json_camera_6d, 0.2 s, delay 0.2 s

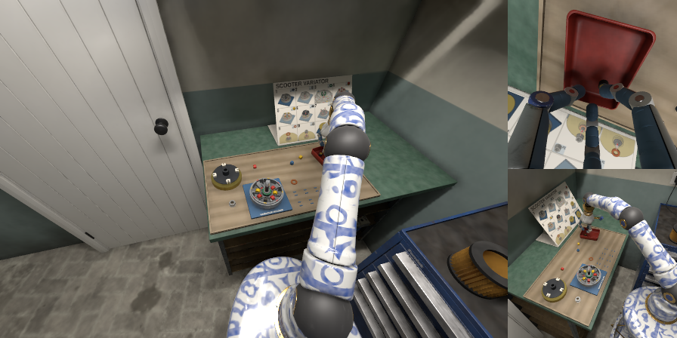R 335 -104 893, 7 53 85, -99 14 0, 24, tips 0 -20 146, 17 10 147, -17 9 147. Base. Head -8 47. Camera 645, 0 -69 -73
{"arm": {"position": [0.335, -0.104, 0.893], "rotation": [0.115, 0.840, -0.530, -0.991, 0.136, 0.000], "gripper": 0.024, "thumb": [0.000, -0.020, 0.146], "index": [0.017, 0.010, 0.147], "middle": [-0.017, 0.009, 0.147]}, "base": [0.000, 0.000, 0.000], "head": [-0.143, 0.814]}

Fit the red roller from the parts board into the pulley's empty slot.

{"arm": {"position": [0.258, -0.112, 0.856], "rotation": [0.113, 0.812, -0.573, -0.992, 0.127, -0.017], "gripper": 0.023, "thumb": [0.000, -0.020, 0.147], "index": [0.016, 0.010, 0.147], "middle": [-0.017, 0.009, 0.146]}, "base": [0.000, 0.000, 0.000], "head": [-0.144, 0.814]}
